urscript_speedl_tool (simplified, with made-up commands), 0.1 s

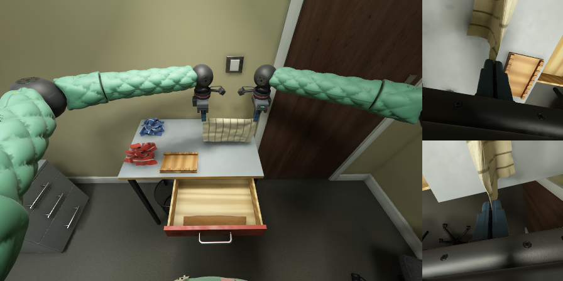R 211 526 645, 0 100 0, -1 0 100, 3. L -35 524 644, 0 100 0, 0 0 -100, 2. Base. Head 0 46. Camera 1516, 0 73 69, 100 0 0

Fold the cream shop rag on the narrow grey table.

right: speedl(in_tool([-0.003, -0.116, 0.099, 0.00, 0.00, 0.00]), a=5)
right: rq_move(255)
left: speedl(in_tool([-0.001, 0.112, 0.104, 0.00, 0.00, 0.00]), a=5)
left: rq_move(250)
set_base([0.000, 0.000, 0.00])
set_head([0.00, 0.00])
